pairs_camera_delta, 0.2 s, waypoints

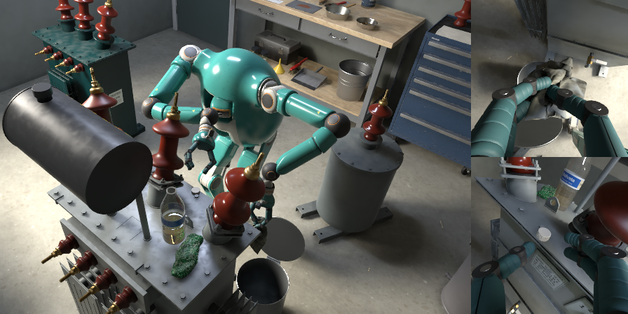R -137 40 1468, -15 85 -50, -88 -35 -34, 39, tips 0 -29 146, 12 28 147, -12 28 147. L 89 267 1608, -20 90 38, -89 -33 32, 0, tips 0 5 142, 12 -6 145, -12 -8 145. Camera 1996, 6 -76 -65

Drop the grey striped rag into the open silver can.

R: position x=+8 y=+15 z=-5 rotation rx=-0.3 ry=+9.1 rz=+1.8 grip=+1 thumb thumb_x=+0 thumb_y=+0 thumb_z=+0 index index_x=+0 index_y=+0 index_z=+0 middle middle_x=+0 middle_y=+0 middle_z=+0 | L: position x=+14 y=+45 z=+36 rotation rx=+0.9 ry=+0.1 rz=-0.4 thumb thumb_x=+0 thumb_y=-14 thumb_z=-8 index index_x=+0 index_y=+13 index_z=-6 middle middle_x=+0 middle_y=+15 middle_z=-7
